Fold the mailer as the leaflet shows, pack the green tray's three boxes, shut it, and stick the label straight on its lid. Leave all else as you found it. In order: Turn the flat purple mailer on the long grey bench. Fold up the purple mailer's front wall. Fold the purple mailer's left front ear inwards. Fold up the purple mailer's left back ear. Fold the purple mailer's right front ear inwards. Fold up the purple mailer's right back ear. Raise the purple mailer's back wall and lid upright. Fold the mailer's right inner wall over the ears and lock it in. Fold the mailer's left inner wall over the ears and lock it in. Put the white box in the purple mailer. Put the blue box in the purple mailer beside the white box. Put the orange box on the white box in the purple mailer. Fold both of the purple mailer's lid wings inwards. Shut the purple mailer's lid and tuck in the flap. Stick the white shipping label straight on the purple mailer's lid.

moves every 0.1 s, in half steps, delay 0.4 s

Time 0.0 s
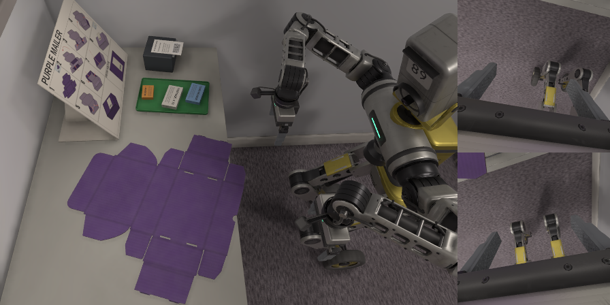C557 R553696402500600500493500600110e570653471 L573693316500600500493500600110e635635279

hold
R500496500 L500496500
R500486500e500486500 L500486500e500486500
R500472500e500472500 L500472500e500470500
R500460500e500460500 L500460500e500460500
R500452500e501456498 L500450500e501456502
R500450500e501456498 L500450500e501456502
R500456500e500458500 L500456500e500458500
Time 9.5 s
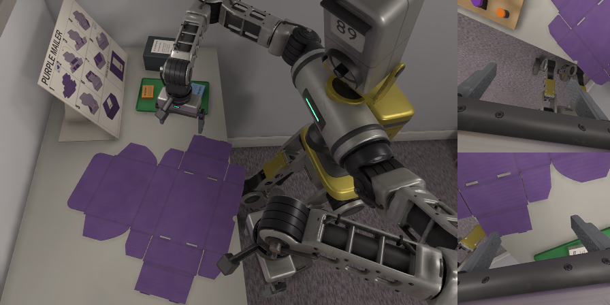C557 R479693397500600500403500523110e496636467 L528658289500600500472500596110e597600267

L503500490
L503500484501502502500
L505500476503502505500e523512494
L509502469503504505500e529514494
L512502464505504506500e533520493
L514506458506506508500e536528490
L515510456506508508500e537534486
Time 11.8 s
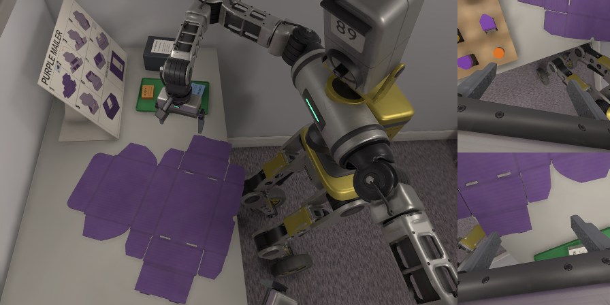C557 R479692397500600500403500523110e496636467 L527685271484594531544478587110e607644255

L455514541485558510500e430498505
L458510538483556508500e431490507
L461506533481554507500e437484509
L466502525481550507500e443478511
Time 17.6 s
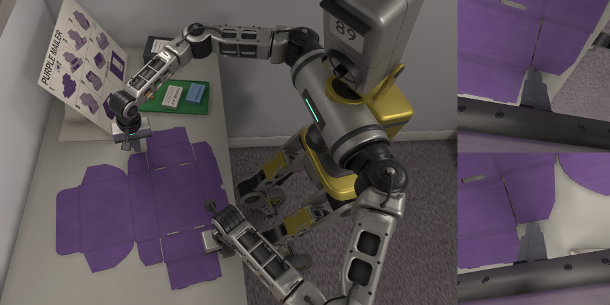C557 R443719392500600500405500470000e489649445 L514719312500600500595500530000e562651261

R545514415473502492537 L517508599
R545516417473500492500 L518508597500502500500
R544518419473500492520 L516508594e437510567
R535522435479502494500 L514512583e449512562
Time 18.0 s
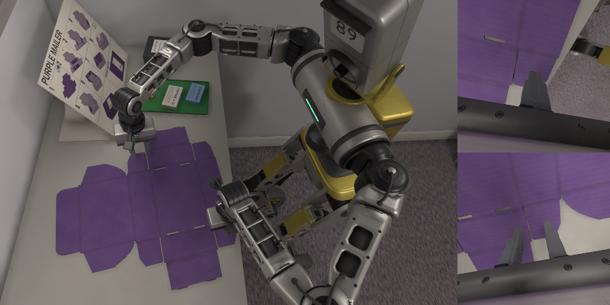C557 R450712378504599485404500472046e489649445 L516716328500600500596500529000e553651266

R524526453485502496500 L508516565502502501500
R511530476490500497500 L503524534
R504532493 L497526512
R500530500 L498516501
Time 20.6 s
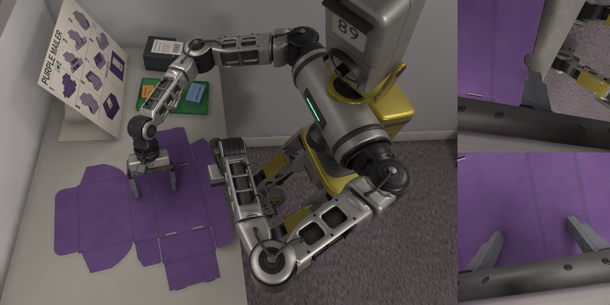C557 R462721354512590458404500473100e490659439 L515713355501600500596499527000e533653286

L433532464
L445540466e499508502
L461548470
L476544476
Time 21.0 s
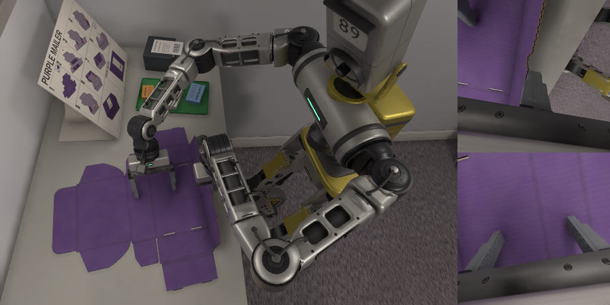C557 R462721354512590458404500473100e490659439 L504708351500600501596499526000e533650285

L489534482
hold
hold
hold
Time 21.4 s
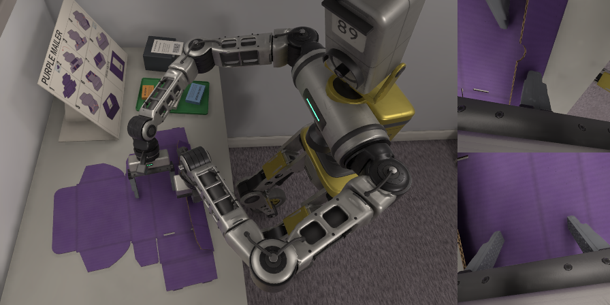C557 R462721354512590458404500473100e490660439 L493715346500600501596500526000e533652286

L496524484
hold
hold
hold
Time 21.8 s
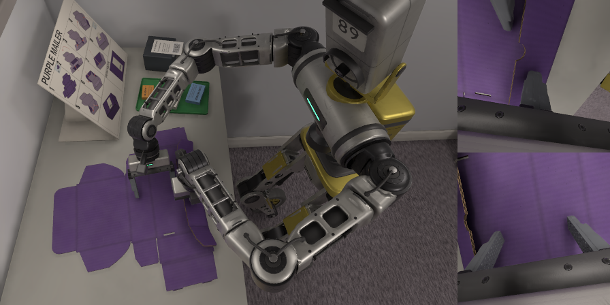C557 R462721354512590458404500473100e490660439 L492716346499600502597501526000e533653286

hold
hold
hold
hold
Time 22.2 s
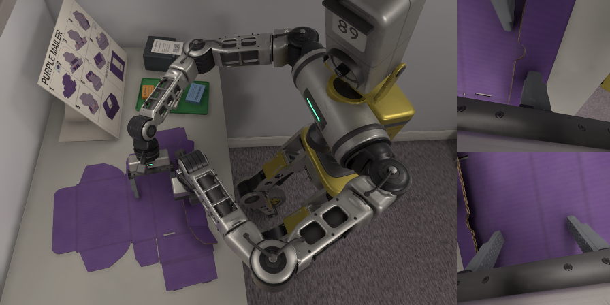C557 R462721354512590458404500473100e490660439 L492716346499600502597501526000e533653286

hold
hold
hold
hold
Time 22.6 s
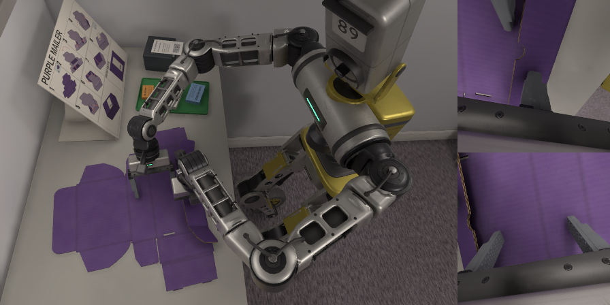C557 R462721354512590458404500473100e490660439 L491716346499600502597501526000e533653286

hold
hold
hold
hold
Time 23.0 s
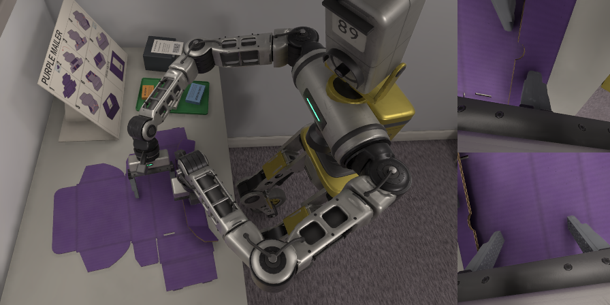C557 R462721354512590458404500473100e490660439 L491716346499600502597501526000e533653286

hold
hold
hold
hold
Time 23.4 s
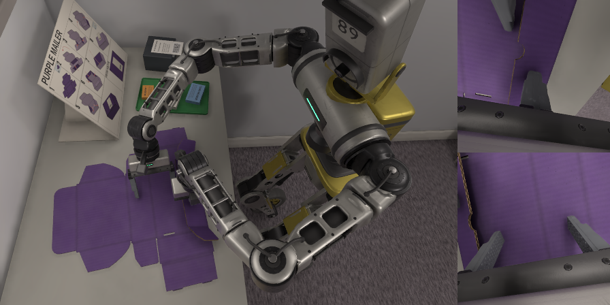C557 R462721354512590458404500473100e490660439 L491716346498600502597501526000e533653286

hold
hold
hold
L517504486497488497500
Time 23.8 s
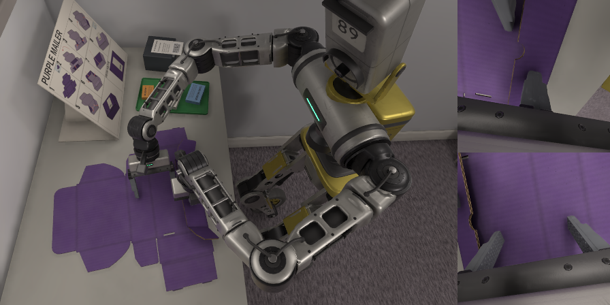C557 R462721354512590458404500473100e490660439 L491717345498600502597501526000e533653286

L535492487497478497500
L553490488496470499500
L564488494498466501500
L568498488499464504500
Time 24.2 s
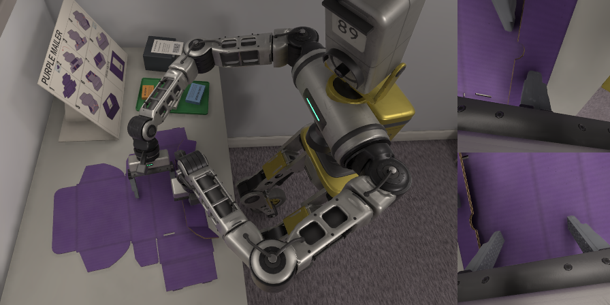C557 R462721354512590458404500473100e490660439 L491717345498600502597501526000e533653286

L563506483499464504500
L549516468495464503500
L532520455493464504500
L521520448492464506500
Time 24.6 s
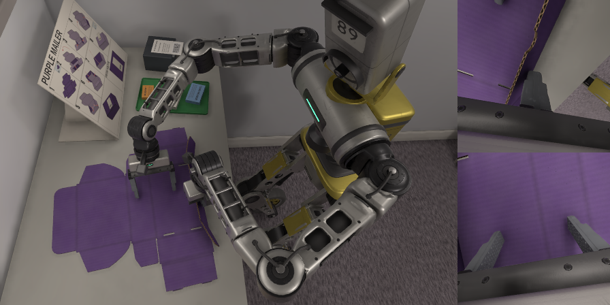C557 R462721354512590458404500473100e490660439 L502714344498600500590502544000e537652281

L517520447493466504500e534500470
L510516445495466503500e532496474
L498510443498464501500
L483504449503466505500
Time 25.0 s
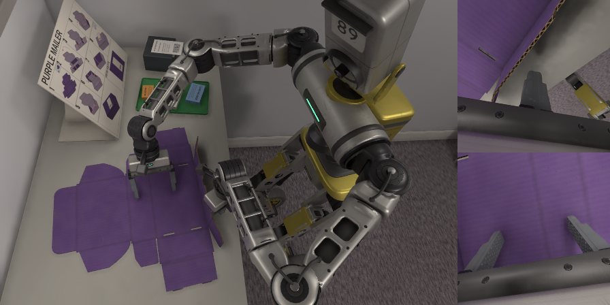C557 R462721354512590458404500473100e490660439 L512716337494600496574507566000e544654274

R505532504 L471502456508468509500
L462500466514468510500
L455498475516468509500
L451498488518468503500
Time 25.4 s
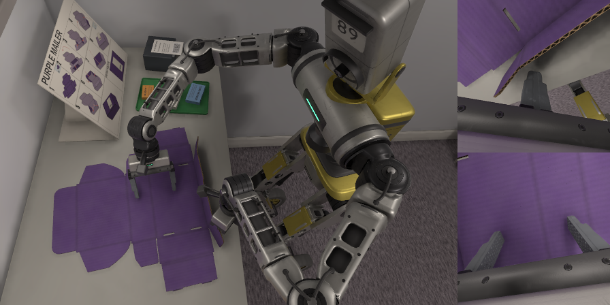C557 R462721354512590458404500473100e490660439 L515719326493599490554512583000e551654268

L451500498517468499500
L452500509518468497500
L453498520516470494500
L458498530515470490500
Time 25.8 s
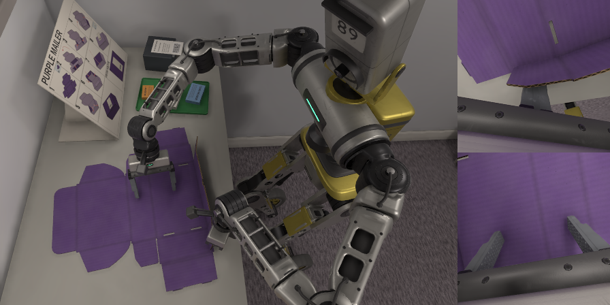C557 R462721354512590458404500473100e490660439 L508719318488599497532507595000e558654264

L464498538512468487500
L475500545507468483500
L487500551503470482500e456498535
L502500552501476484500
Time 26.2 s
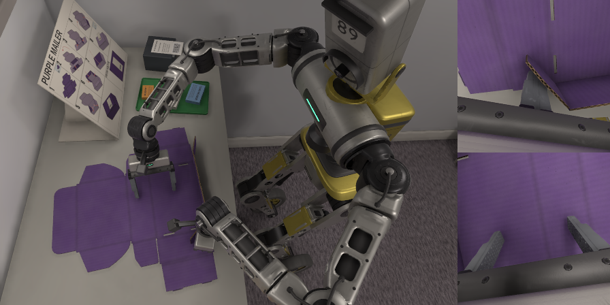C557 R462721354512590458404500473100e490660439 L498718319490599507509494599000e555656266

L510502551497482482500
L517504542494490486500
L518502530495496490500
L512502516497500495500
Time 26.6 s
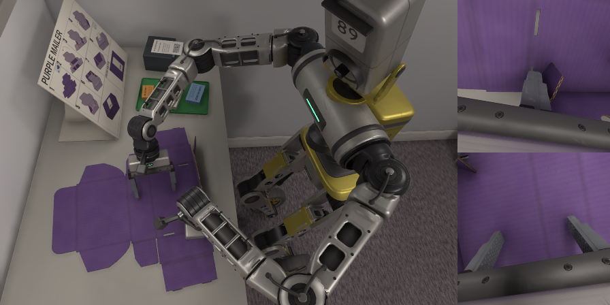C557 R462721354512590458404500473100e490660439 L493718329500599512484489598000e545657273

hold
hold
L499502498
hold
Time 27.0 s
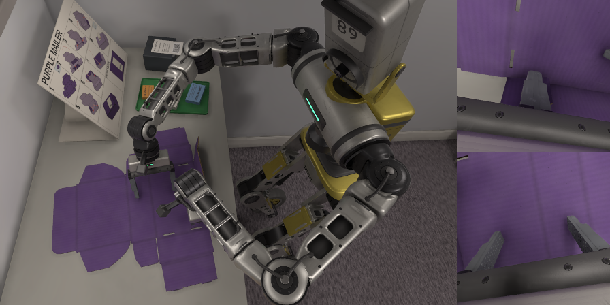C557 R462721354512590458404500473100e490660439 L496718338508599508475494597000e539657279

hold
hold
hold
hold
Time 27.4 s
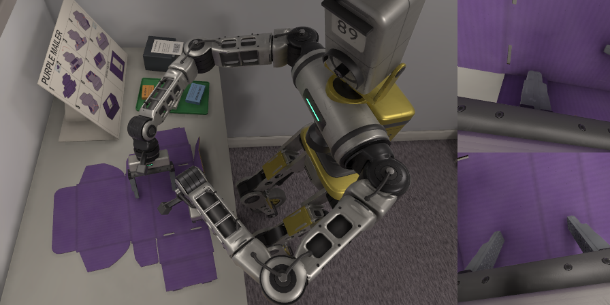C557 R462721354512590458404500473100e490660439 L497718339509599508475495597000e539657280

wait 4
L498504499
hold
hold
hold
L487504486
L476504468
L472506446
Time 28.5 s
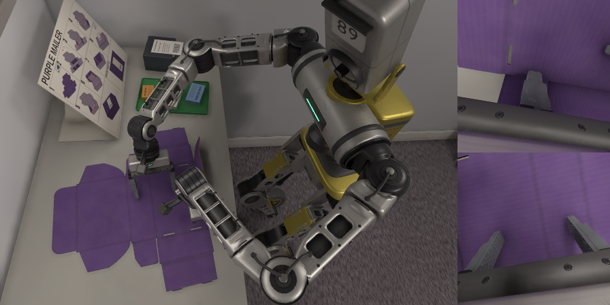C557 R462721354512590458404500473100e490660439 L497718338509599508475495597000e539657280

L472504432498500501500
L472502417497500503500
L470498410494500507500
L454500414494500507500
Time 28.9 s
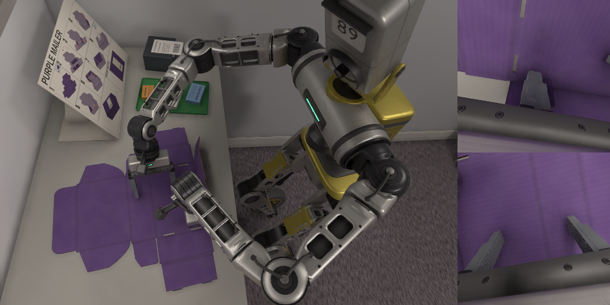C557 R462721354512590458404500473100e490660439 L494718334509599508475494597000e539657279

L437500423494500507500e493488504
L427502429494500507500e481486515
L426502431494500507500
L436506440496500505500
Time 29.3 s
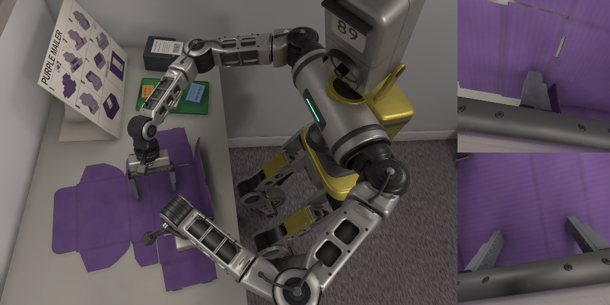C557 R462721354512590458404500473100e490660439 L488718316506600505475497597000e544656274

L448512456496500505500
L469522478
L485528496
L494522507
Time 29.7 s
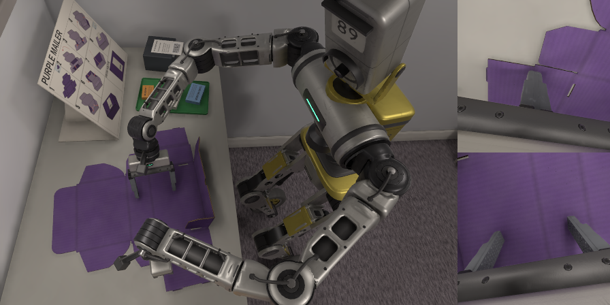C557 R462721354512590458404500473100e490660439 L473718301502600501475499597000e541654277

L494508515
L494504519
L495502517
L497500512
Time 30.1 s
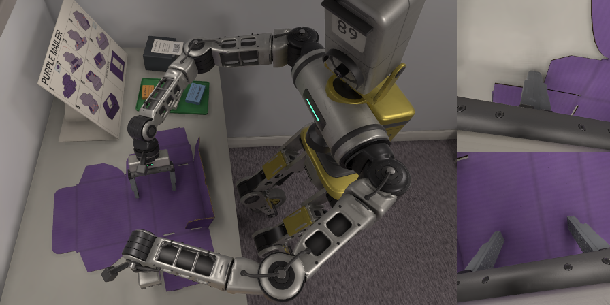C557 R462721354512590458404500473100e490660439 L468722297500600500475500597000e537656281

L495498511
hold
hold
hold
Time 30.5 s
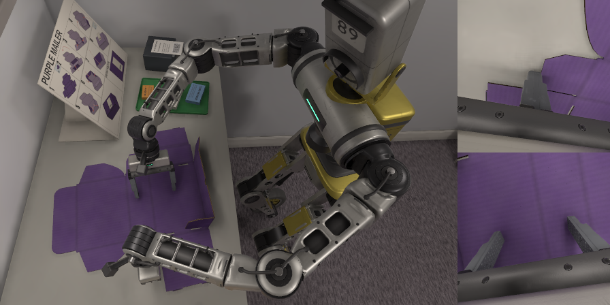C557 R462721354512590458404500473100e490660439 L467722299500600499475501597000e536656282

L497486512
L497470512
L495462517
L494464521
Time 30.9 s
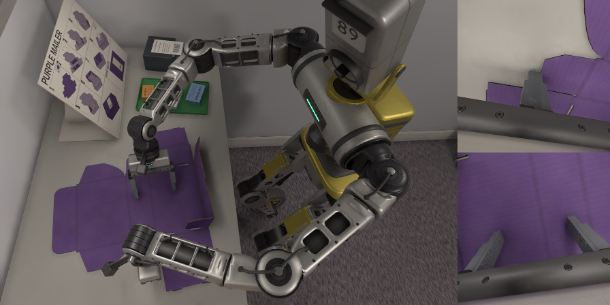C557 R462721354512590458404500473100e490660439 L467722299500600499475501597000e536656283

L492464529
L489468538
L484478554502510499500
L483490568502520499500e475492535
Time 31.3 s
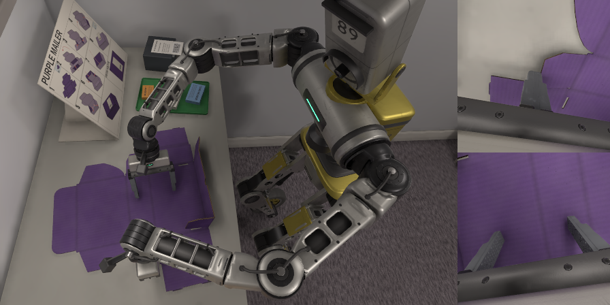C557 R462721354512590458404500473100e490660439 L467716300500600499475501597000e536654282

L481504574504532501500e475494535
L484520568504538499500
L487536559502540499500
L490550549499542496500
